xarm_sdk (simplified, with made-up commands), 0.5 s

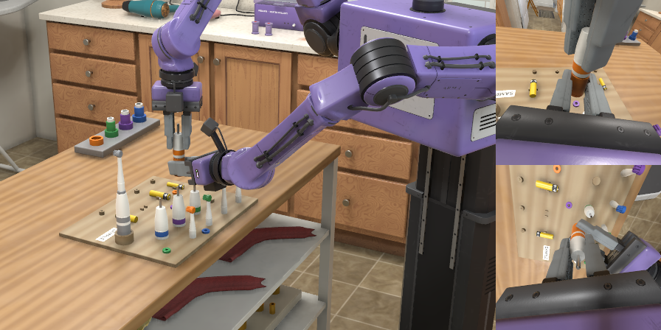R 461 -276 174, 1 0 -100, -74 67 -1, 22. L 460 -274 122, 14 -96 -25, -99 -14 -1, 23. Base. Camera 1300 1019 742, -57 -73 -37, -79 62 0
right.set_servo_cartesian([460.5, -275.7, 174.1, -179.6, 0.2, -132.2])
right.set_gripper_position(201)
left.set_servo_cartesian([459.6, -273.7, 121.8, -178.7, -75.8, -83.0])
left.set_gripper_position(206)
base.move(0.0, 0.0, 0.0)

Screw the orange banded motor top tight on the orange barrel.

right.set_servo_cartesian([461.0, -275.4, 173.7, -180.2, 0.3, -203.6])
right.set_gripper_position(118)
left.set_servo_cartesian([459.7, -274.2, 121.7, -178.2, -75.7, -83.5])
left.set_gripper_position(117)
